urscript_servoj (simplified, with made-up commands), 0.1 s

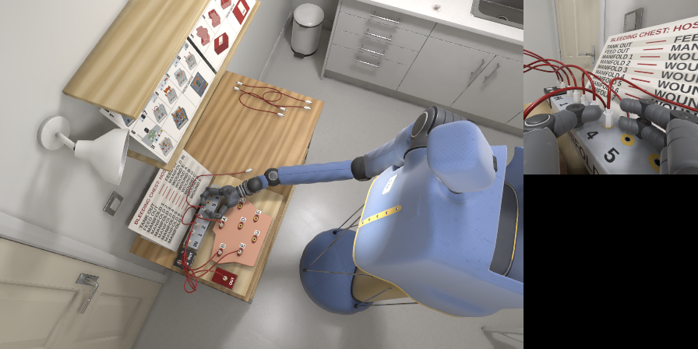R joints 8 10 -27 87 -19 0 102, 818 117 907, 70 71 -8, 71 -71 -1, 25, tips 0 -25 160, 15 22 160, -15 22 160. Torso joints 915. Base. Camera 389 439 2438, 14 -35 -93, -93 -37 0
servoj([0.1391, 0.1757, -0.4762, 1.5252, -0.3380, -0.0049, 1.7878])
rq_move(214)
set_thumb([0.000, -0.025, 0.160])
set_index([0.015, 0.022, 0.160])
set_middle([-0.015, 0.022, 0.160])
set_torso([0.915])
set_base([0.000, 0.000, 0.0000])

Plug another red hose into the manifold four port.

servoj([0.1350, 0.1785, -0.4758, 1.5324, -0.3382, -0.0071, 1.7881])
rq_move(211)
set_thumb([0.000, -0.025, 0.159])
set_index([0.015, 0.024, 0.160])
set_middle([-0.015, 0.024, 0.160])
set_base([0.000, 0.000, 0.0001])
